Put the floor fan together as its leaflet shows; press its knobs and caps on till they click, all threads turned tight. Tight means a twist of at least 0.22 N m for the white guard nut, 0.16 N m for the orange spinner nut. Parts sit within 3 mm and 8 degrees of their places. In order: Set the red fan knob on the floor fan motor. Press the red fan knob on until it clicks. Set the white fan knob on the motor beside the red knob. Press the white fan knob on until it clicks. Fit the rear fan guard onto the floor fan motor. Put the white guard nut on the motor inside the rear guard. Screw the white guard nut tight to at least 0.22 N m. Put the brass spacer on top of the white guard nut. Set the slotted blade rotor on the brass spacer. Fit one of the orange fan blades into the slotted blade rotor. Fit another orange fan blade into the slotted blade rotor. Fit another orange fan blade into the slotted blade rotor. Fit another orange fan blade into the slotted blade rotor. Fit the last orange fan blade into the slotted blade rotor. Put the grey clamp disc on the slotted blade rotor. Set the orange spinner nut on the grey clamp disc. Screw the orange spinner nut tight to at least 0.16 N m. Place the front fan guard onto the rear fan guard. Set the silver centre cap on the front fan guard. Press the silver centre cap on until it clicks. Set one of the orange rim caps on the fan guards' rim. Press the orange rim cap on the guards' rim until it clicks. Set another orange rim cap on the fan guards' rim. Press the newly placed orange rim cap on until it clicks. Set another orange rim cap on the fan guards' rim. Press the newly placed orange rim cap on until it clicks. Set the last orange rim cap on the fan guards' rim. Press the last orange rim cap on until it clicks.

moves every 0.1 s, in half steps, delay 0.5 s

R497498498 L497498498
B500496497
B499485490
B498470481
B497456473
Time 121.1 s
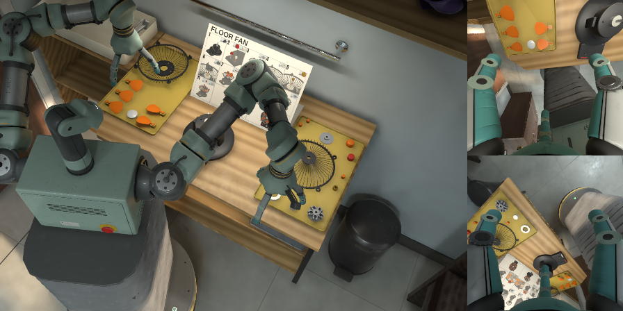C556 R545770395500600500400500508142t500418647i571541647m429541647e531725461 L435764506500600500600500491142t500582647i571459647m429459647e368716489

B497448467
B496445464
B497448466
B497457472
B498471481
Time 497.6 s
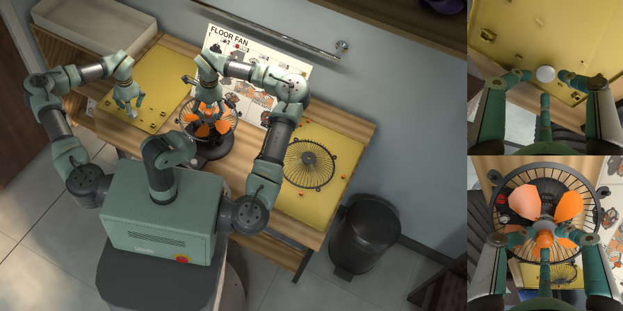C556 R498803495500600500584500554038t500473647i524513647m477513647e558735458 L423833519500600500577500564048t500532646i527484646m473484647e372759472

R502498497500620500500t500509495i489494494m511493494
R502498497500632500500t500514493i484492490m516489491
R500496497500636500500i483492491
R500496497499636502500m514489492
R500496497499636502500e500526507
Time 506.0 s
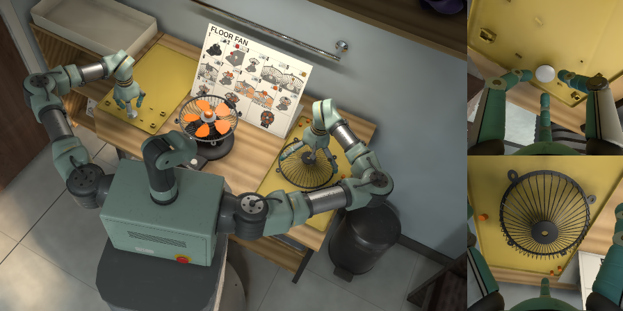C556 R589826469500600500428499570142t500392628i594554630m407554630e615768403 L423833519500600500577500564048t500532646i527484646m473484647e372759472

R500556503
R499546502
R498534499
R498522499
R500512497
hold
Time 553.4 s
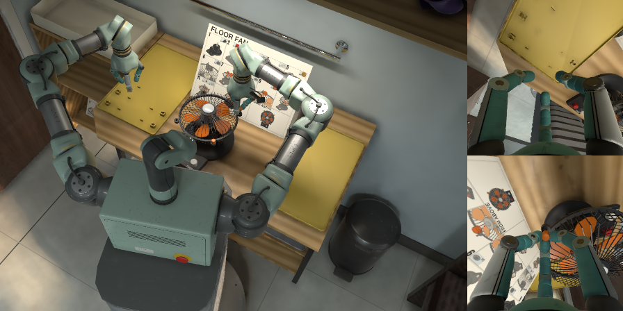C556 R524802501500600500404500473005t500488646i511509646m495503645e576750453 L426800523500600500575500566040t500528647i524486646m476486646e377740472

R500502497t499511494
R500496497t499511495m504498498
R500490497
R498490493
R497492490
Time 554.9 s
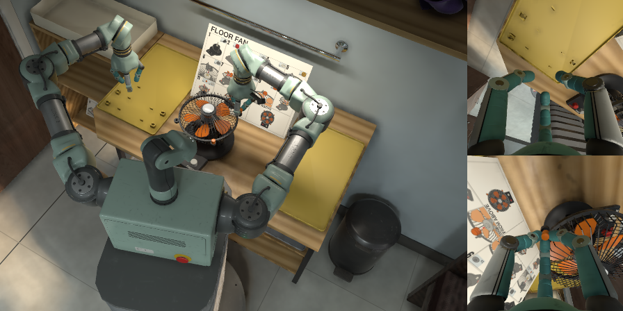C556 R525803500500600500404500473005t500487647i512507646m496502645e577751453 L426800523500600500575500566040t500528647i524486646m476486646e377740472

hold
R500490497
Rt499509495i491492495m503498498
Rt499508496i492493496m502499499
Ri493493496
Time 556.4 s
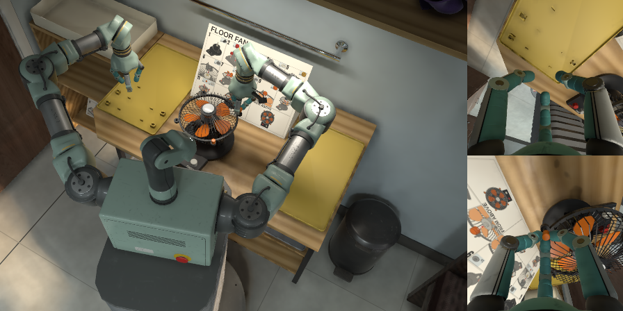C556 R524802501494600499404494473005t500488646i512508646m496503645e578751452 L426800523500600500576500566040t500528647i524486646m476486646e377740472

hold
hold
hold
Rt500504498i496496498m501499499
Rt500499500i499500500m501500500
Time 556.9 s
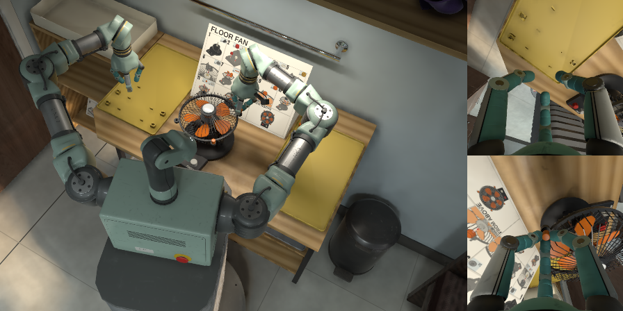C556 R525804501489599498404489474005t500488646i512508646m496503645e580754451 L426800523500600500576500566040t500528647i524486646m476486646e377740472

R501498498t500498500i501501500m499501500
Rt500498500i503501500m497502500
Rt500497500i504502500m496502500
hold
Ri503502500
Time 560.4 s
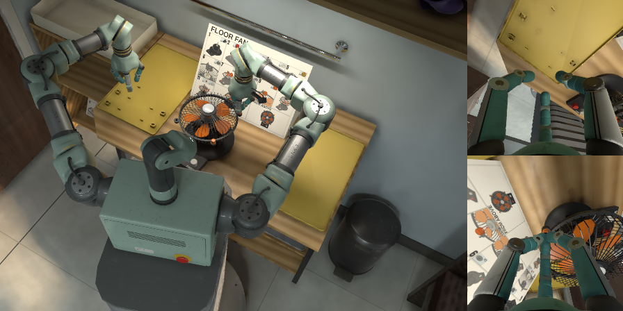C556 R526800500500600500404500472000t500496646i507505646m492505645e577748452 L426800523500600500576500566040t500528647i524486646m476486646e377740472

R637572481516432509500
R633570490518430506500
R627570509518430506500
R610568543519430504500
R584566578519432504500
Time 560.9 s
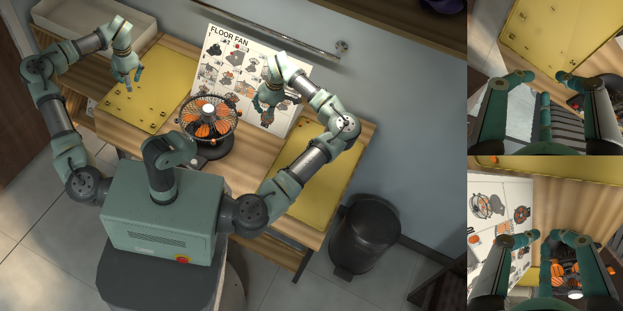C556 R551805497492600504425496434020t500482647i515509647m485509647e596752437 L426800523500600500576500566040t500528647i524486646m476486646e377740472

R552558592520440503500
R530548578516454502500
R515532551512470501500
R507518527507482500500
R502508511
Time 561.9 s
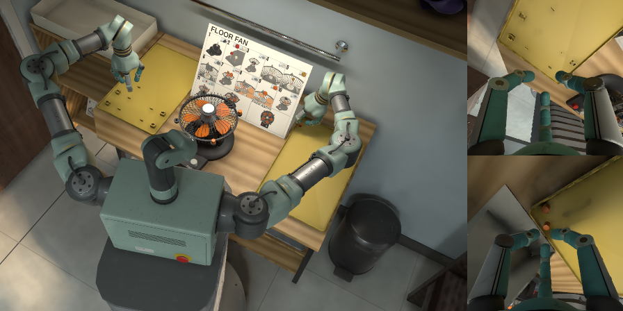C556 R588832513476596512500513401022t500481647i516510647m484510646e598767435 L426800523500600500576500566040t500528647i524486646m476486646e377740472

hold
hold
hold
hold
R497496498
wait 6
R498510496506500509500
R496524495509500514500
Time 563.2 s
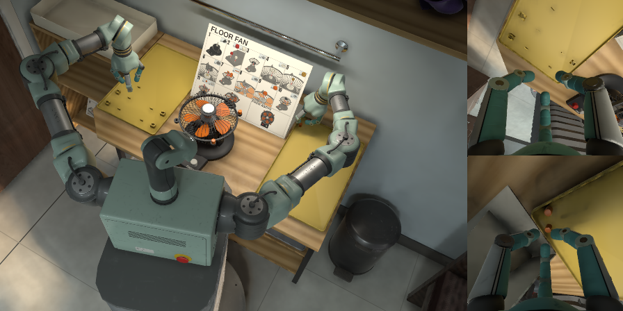C556 R588832514476596513501514401022t500481647i516510647m484510646e598768435 L426800523500600500576500566040t500528647i524486646m476486646e377740472

R498536493509500514500 L500498497500498500500
R496532495
R498524496
R497514498 L498498499
hold
R497500498t500505500i497498500m503498500
R497500498499500502500m504497500
R497500498499502502500t500506500i497498500
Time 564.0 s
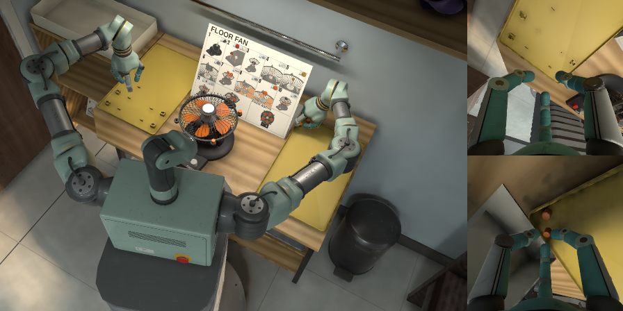C556 R587837513469594517500518402022t500481647i516510647m484510646e599772433 L426800523500600500575500566040t500528647i524486646m476486646e377740472

Rt500505500i496498500m504497500
Rt500506500i497498501m504498500
Rt500501499i501500500m501500499
Rt500504497i496498497m505497496
Rt500507495i492495494m509494494
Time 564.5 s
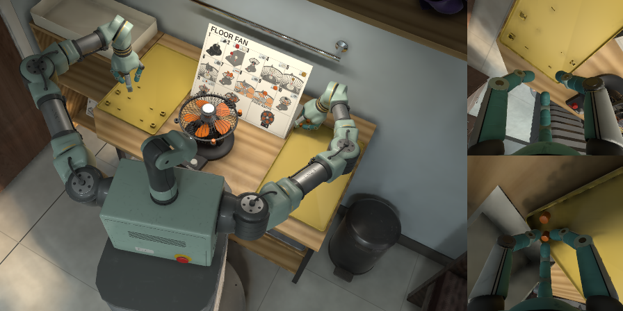C556 R587839513469593517500518402016t500485647i514509646m486508647e599773433 L426800523500600500575500566040t500528647i524486646m476486646e377740472

R500496497t500509495i489494494m511494494
R501492496t500508496i490494495
R504486491501498498500t500505498i494496497m507497497
R517486480
R527490470
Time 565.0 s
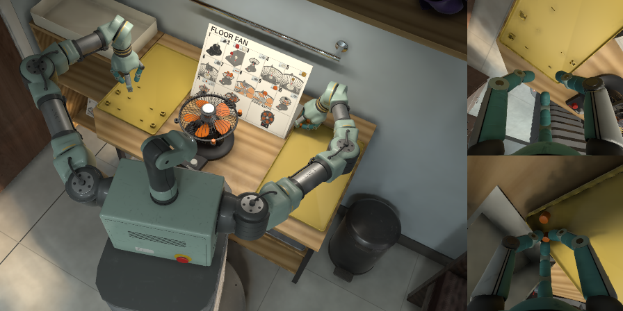C556 R587839513468593517499518402011t500488647i512507646m488507646e599773433 L426800523500600500575500566040t500528647i524486646m476486646e377740472

R528500468
R518506476
R509506487
Rt500504499i495497498m505498498
Rt500501499i498499499m502499499
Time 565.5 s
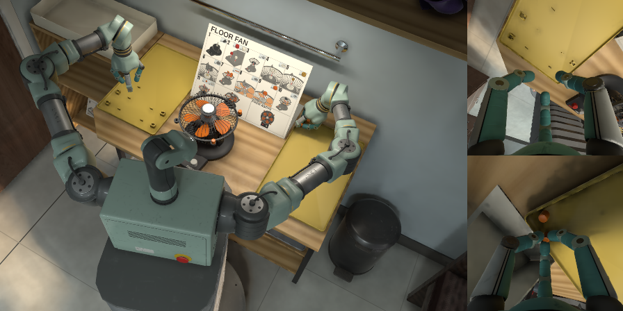C556 R588838512469593517500518402009t500489646i512507646m489506646e600773432 L426800523500600500575500566040t500528647i524486646m476486646e377740472

Rt500499500i501500500m499500500
Rt500498500i502501500m498501500
Rt500497500i503502500m497502500
Rt500496500i503502500m496503500
Rt500495500m497502500
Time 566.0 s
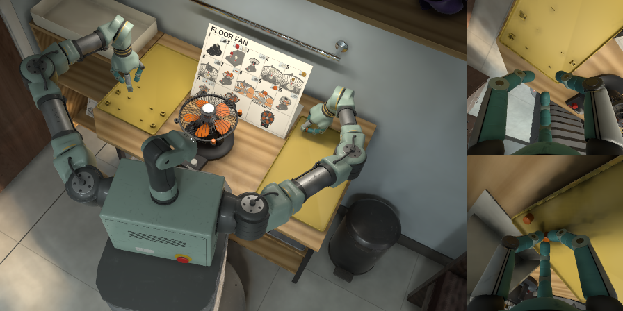C556 R592839508469593517500518402009t500489646i512507646m489506646e602773428 L426800523500600500575500566040t500528647i524486646m476486646e377740472

hold
hold
hold
R500498497
hold
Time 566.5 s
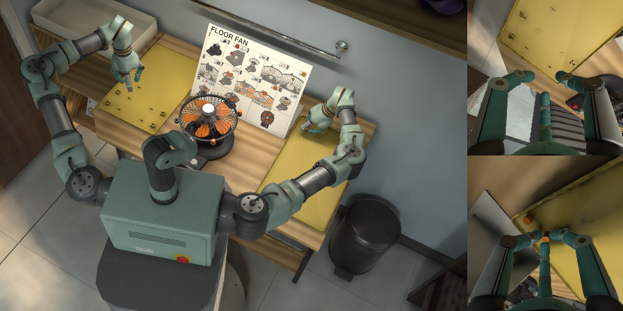C556 R592839508469593517500518402016t500485647i515509646m486508646e602773428 L426800523500600500575500566040t500528647i524486646m476486646e377740472

R497498498496500495500
R490500500480500466500
R485500504464500437500i501500501
R486498505468498439500
R493496502481500464500
hold
R501496496500500497500t500504500i497499500m502499501
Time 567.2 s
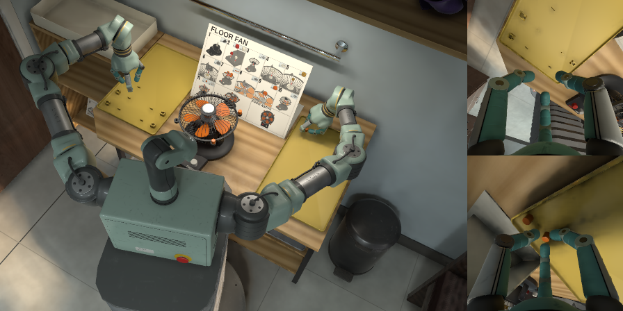C556 R592840508470594516500517401020t500482647i515509645m484509646e602773428 L426800523500600500575500566040t500528647i524486646m476486646e377740472

Rt500505500i496498500m503498501
R498498499500502500500t500505500i496498500m504498500
Rt500505500i496498500m505498500
R497498498t500505500i496498500m505497500
Rt500501499i498499499m501499499
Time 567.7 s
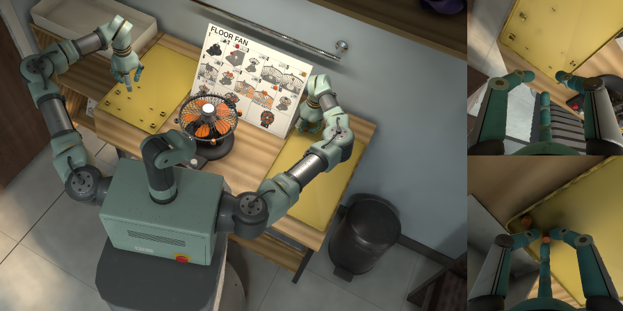C556 R592840509500600500503500400020t500482647i516509646m484509646e595767439 L426800523500600500575500566040t500528647i524486646m476486646e377740472

Rt500503497i494497496m505497496
Rt500507496i490494494m509495494
R498492496t500509496i489494494m511494494
R491472479500494500500
R482448457500484500500t500507497
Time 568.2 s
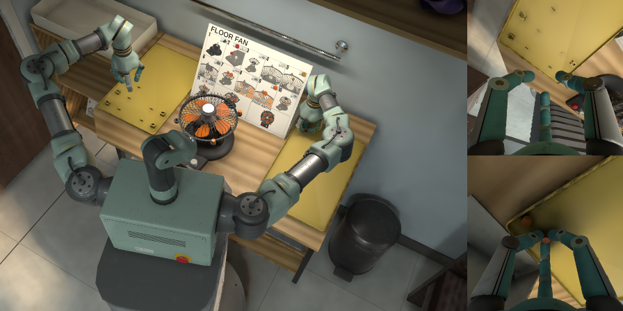C556 R591840509500600500502500400010t500488647i512507647m488507648e594767439 L426800523500600500575500566040t500528647i524486646m476486646e377740472

R470438419501470498500
R457440392500460500500
R430440395500452500500
R405432423499450502500
R381422460499448502500
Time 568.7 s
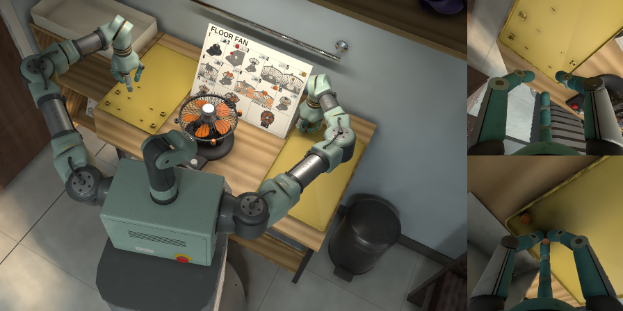C556 R591838507500600500504500400008t500489646i511506646m489506646e595766438 L426800523500600500575500566040t500528647i524486646m476486646e377740472

R369418486497448500500
R362416499498448499500
R363416502500448500500
R365416498500448500500
R367416500499448502500
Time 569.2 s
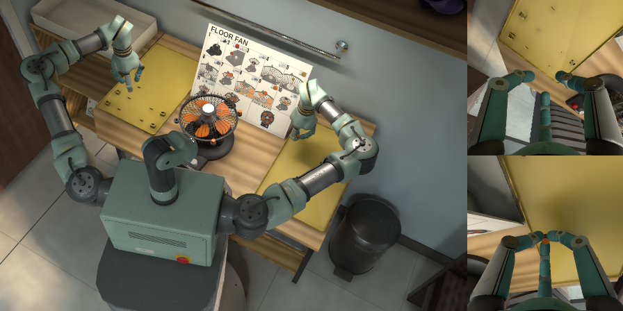C556 R578824488500600501535501406008t500489646i511506646m489506646e606757424 L427800523500600500575500566040t500528647i524486646m476486646e377740472

R367416500499448502500
R366418501499448502500
R361426500500448500500
R364434500500450500500
R401456500500466500500
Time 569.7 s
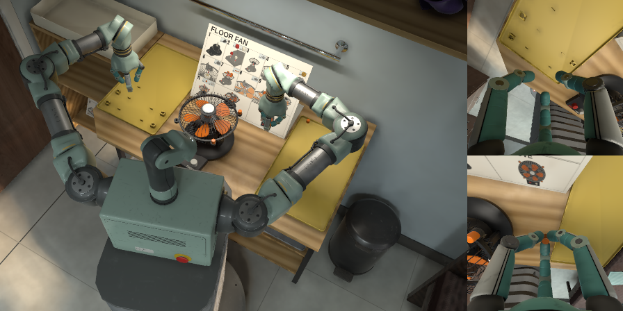C556 R548806488501600500568500427008t500489646i511506646m489506646e597746434 L426800523500600500575500566040t500528647i524486646m476486646e377740472

R450476498499482502500
hold
hold
R505500496
R495498496502498501500
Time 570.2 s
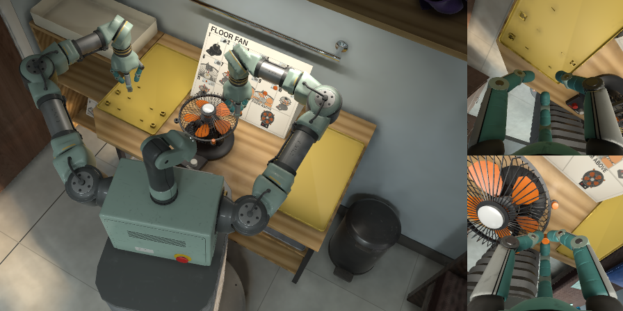C556 R518790488501600500591499459008t500489646i511506646m489506646e578733447 L426800523500600500575500566040t500528647i524486646m476486646e377740472

R454490499502484501500
R406482501502468501500
R363486502500454500500
R348500501501450498500
R350526499500448500500
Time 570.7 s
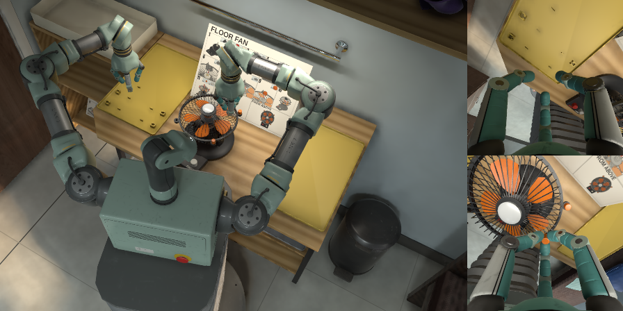C556 R515789488500600500593500463008t500489646i511506646m489506646e573731450 L426800523500600500575500566040t500528647i524486646m476486646e377740472

R362548499500450500500
R395554498499458502500
R430548498502468501500
R461532499502480501500
R480520497
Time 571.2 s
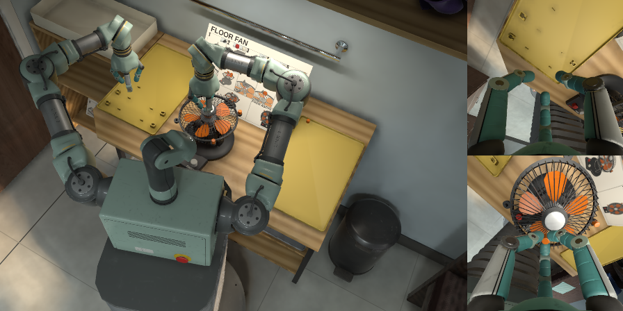C556 R491788489501600500599500490008t500489646i511506646m489506646e557729456 L426800523500600500575500566040t500528647i524486646m476486646e377740472

R491508499502496501500
hold
L501498498
hold
hold
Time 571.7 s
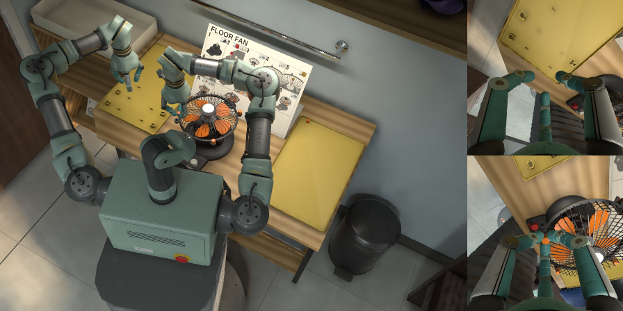C556 R472798489501600500599499517008t500489646i511506646m489506646e537735463 L426800523500600500575500566040t500528647i524486646m476486646e377740472

hold
hold
hold
R502498497
R505498496
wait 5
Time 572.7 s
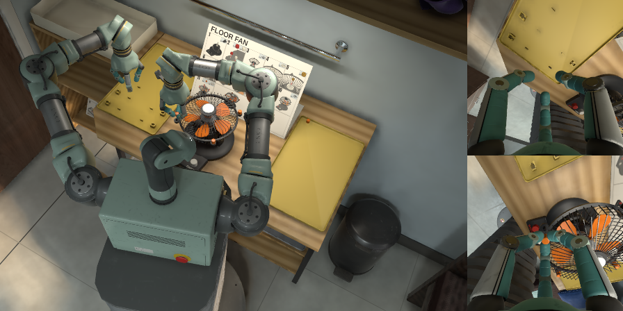C556 R471799489500600500598500518008t500489646i511506646m489506646e536736463 L426800523500600500575500566040t500528647i524486646m476486646e377740472

hold
R496504499500500497500
R492512501501500496500
R490518500501500496500
R496518499501500496500
R500514497
R502510497
R502508497
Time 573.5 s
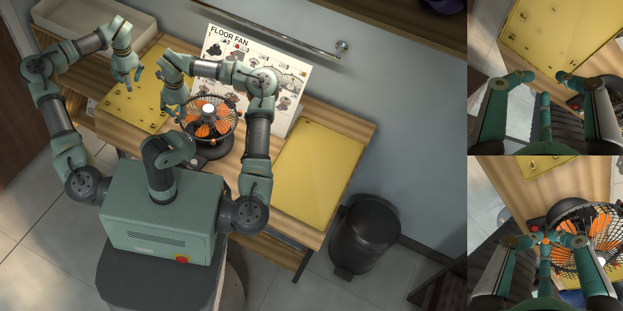C556 R471799489500600500598500517008t500489646i511506646m489506646e537736463 L426800523500600500575500566040t500528647i524486646m476486646e377740472

R502506497
hold
Rt500508496i490496495
hold
R502498497
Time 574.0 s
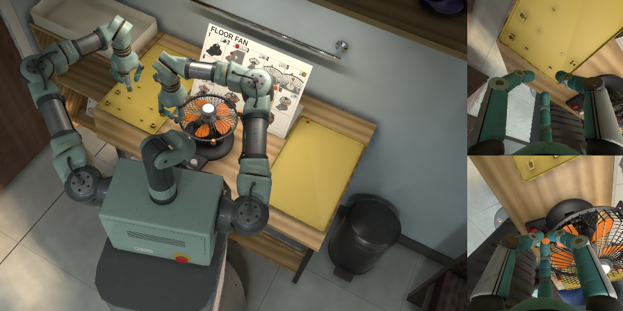C556 R470803489503600500598496517008t500489646i511506646m489506646e533737464 L426800523500600500575500566040t500528647i524486646m476486646e377740472

hold
Rt500506497i493497496m508496496
Rt500502499i497499499m503499499
Rt500499500i501500500m499500500
Rt500498500i502501500m498501500
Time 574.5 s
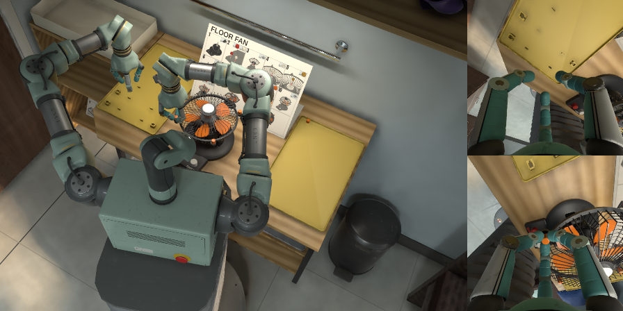C556 R470804489503600500598497518008t500489646i511506646m489506646e533738464 L426800523500600500575500566040t500528647i524486646m476486646e377740472

Rt500497500i503502500m497501500
R500498497m498501500
Rt500498500
hold
Rt500498500
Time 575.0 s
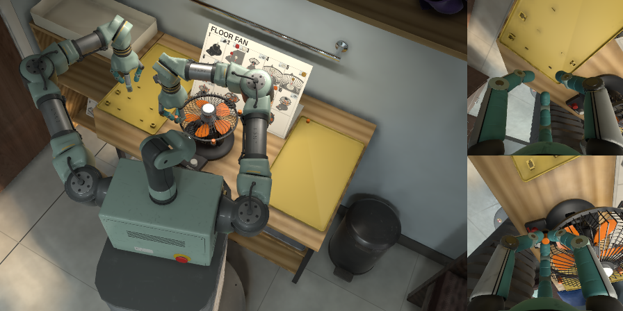C556 R470804489503600500598497517010t500488646i512507646m488507646e533738464 L426800523500600500575500566040t500528647i524486646m476486646e377740472

hold
R501494496m500501500
R501484496500500503500t500499500
R501476496499500504500t500504500i497498500m504498500
R506476499499500504500i496498500
R508484499499500504500t500504500m504498500
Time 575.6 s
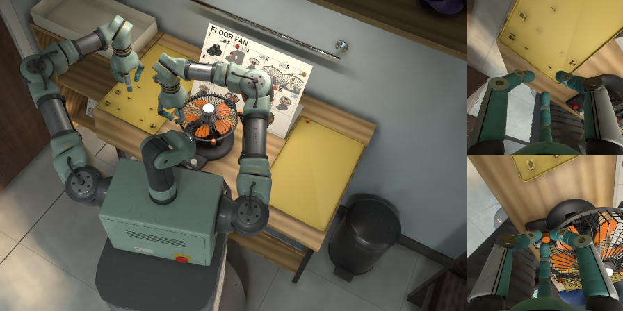C556 R470804489503600500598496517017t500484646i514508646m485508646e533738464 L426800523500600500575500566040t500528647i524486646m476486646e377740472

Rt500504500i496498500m504497500
R504498498500500503500t500504500i496498500m504498500
Rt500504500i496498500m504497500
R501504498t500504500i496497500m505497500
R502512497t500504500i496497500m505497500
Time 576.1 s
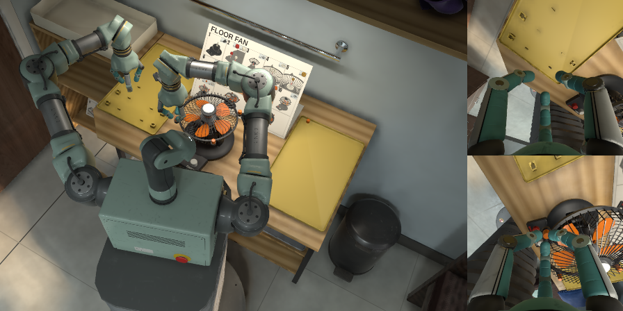C556 R470801489502600500598499518011t500487646i512507646m488507647e534737464 L426800523500600500575500566040t500528647i524486646m476486646e377740472

R502522497i497498500m502499499
R502526497t500504498i494497497m506497496e499532509
R501534498t500506497i493496496m508496496e499534509
Rt500508496i490494494m512494494
R500532497t500509495i488494493m513493493
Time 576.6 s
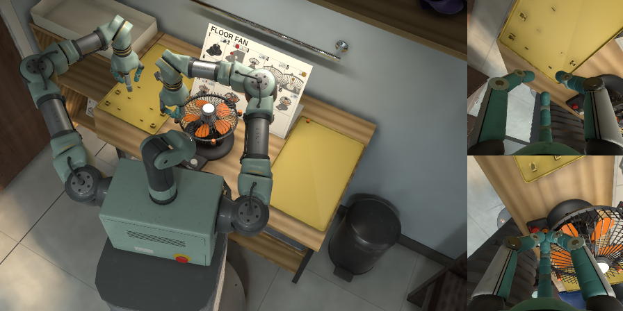C556 R470801489500600500598500518001t500492647i507504647m493504647e536737464 L426800523500600500575500566040t500528647i524486646m476486646e377740472

hold
Ri487494493
hold
R500524497
R500492497
